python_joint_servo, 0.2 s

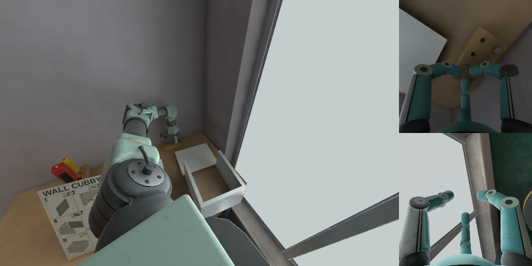R joints 52 48 -113 125 52 -120 12, 352 -311 804, 44 -41 -80, -43 68 -59, 50, tips 0 -33 147, 28 16 147, -29 17 146. L joints 52 78 -82 48 126 -74 -52, 322 730 868, 0 -1 -100, -78 63 0, 16, tips 0 16 132, 13 -8 133, -14 -8 133. Torso joints 464. Base. Head 55 40. Camera 74 72 1510, 44 63 -64, 82 -58 0
right.servo_j([0.907, 0.829, -1.967, 2.177, 0.911, -2.092, 0.212])
right.gripper.move(0.050)
right.move_thumb(0.000, -0.033, 0.147)
right.move_index(0.028, 0.016, 0.147)
right.move_middle(-0.029, 0.017, 0.146)
left.servo_j([0.904, 1.357, -1.435, 0.844, 2.200, -1.296, -0.905])
left.gripper.move(0.016)
left.move_thumb(0.000, 0.016, 0.132)
left.move_index(0.013, -0.008, 0.133)
left.move_middle(-0.014, -0.008, 0.133)
torso.move(0.464)
base.move(0.000, 0.000, 0.000)
head.move(0.954, 0.692)

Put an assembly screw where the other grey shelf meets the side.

right.move_index(0.028, 0.017, 0.146)
left.servo_j([0.868, 1.323, -1.433, 0.796, 2.215, -1.262, -0.944])
left.move_index(0.013, -0.007, 0.132)
head.move(0.953, 0.692)
